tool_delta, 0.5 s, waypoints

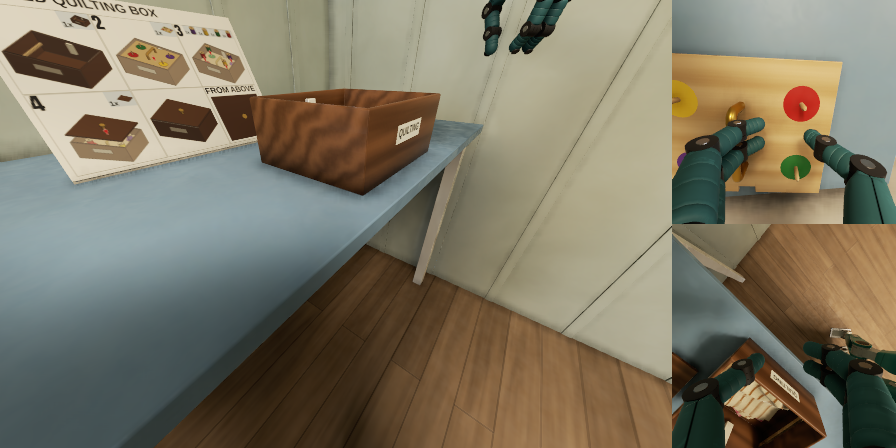R 264 -36 442, 0 100 -1, 21 -1 -98, 42, tips 0 -30 146, 12 29 147, -12 29 147. L -793 100 76, 0 100 -1, -71 -1 -70, 42, tips 0 30 145, 12 -29 147, -12 -29 147. Base. Head -9 34. Camera 157, 0 57 82, 100 0 0

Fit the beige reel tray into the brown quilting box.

R500500500t500500500i500500500m500501500 L480457463500500500501t500500500i500500500m500500500 B500500500 E501499
